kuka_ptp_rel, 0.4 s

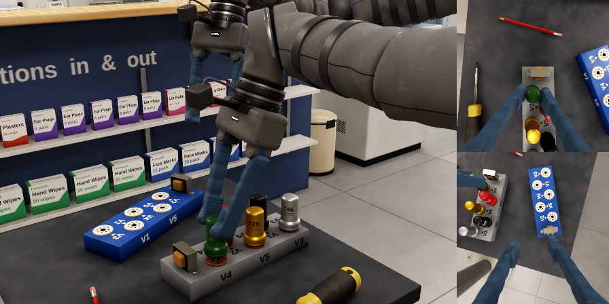R joints 70 31 -58 88 -142 109 137, 630 -111 166, 19 29 -94, 84 -54 1, 49. L joints 77 25 -84 92 94 -113 130, 620 118 90, 33 17 -93, 45 -89 0, 24. Camera 615 708 407, -2 -94 -35, -100 3 -2

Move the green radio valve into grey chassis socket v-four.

L: PTP_REL {A1 -0.39, A2 0.00, A3 -0.07, A4 -0.17, A5 -0.58, A6 0.43, A7 -0.27}
L: GRIP(0.4)
